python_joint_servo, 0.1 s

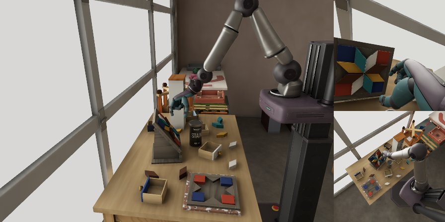R joints 10 34 4 116 11 -10 10, 558 -33 188, 10 21 -97, 91 -41 1, 36, tips 15 12 124, 15 82 125, 6 44 74, -10 40 66, -21 39 60. Torso joints 807. Base. Camera 547 1082 628, 6 -93 -35, -100 -5 -4
arm.servo_j([0.173, 0.601, 0.066, 2.030, 0.194, -0.180, 0.169])
arm.gripper.move(0.036)
arm.move_thumb(0.015, 0.012, 0.124)
arm.move_index(0.015, 0.082, 0.125)
arm.move_middle(0.006, 0.044, 0.074)
arm.move_ring(-0.010, 0.040, 0.066)
arm.move_little(-0.021, 0.039, 0.060)
torso.move(0.807)
base.move(0.000, 0.000, 0.000)

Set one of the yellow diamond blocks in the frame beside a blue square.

arm.servo_j([0.091, 0.706, -0.127, 1.924, 0.170, -0.133, 0.067])
arm.gripper.move(0.037)
arm.move_thumb(0.015, 0.011, 0.124)
